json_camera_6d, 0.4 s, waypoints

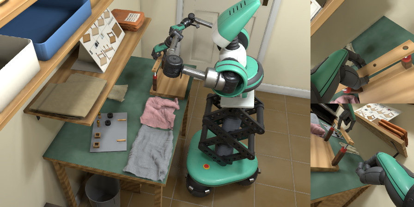R 126 -461 2170, -40 85 34, -68 -2 -74, 0, tips 35 65 102, 20 42 64, 5 40 64, -10 38 59, -22 37 55. L 29 -297 1943, -2 72 69, 97 17 -16, 24, tips 15 -26 125, 24 -65 126, 6 -65 125, -10 -42 56, -21 -41 55. Base. Camera 1286, 0 -74 -67
{"right": {"position": [0.126, -0.461, 2.170], "rotation": [0.617, 0.528, -0.583, -0.676, -0.024, -0.737], "gripper": 0.000, "thumb": [0.035, 0.065, 0.102], "index": [0.020, 0.042, 0.064], "middle": [0.005, 0.040, 0.064], "ring": [-0.010, 0.038, 0.059], "little": [-0.022, 0.037, 0.055]}, "left": {"position": [0.029, -0.297, 1.943], "rotation": [0.236, -0.666, 0.707, 0.972, 0.175, -0.160], "gripper": 0.024, "thumb": [0.015, -0.026, 0.125], "index": [0.024, -0.065, 0.126], "middle": [0.006, -0.065, 0.125], "ring": [-0.010, -0.042, 0.056], "little": [-0.021, -0.041, 0.055]}, "base": [0.000, 0.000, 0.000]}

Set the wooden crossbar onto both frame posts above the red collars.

{"right": {"position": [0.127, -0.461, 2.170], "rotation": [0.617, 0.528, -0.583, -0.676, -0.024, -0.737], "gripper": 0.000, "thumb": [0.035, 0.065, 0.103], "index": [0.020, 0.042, 0.064], "middle": [0.005, 0.040, 0.064], "ring": [-0.009, 0.037, 0.059], "little": [-0.021, 0.037, 0.055]}, "left": {"position": [0.028, -0.294, 1.944], "rotation": [0.223, -0.677, 0.701, 0.974, 0.170, -0.146], "gripper": 0.009, "thumb": [0.016, -0.039, 0.122], "index": [0.023, -0.058, 0.125], "middle": [0.006, -0.061, 0.124], "ring": [-0.010, -0.042, 0.056], "little": [-0.020, -0.041, 0.055]}, "base": [0.000, 0.000, 0.000]}
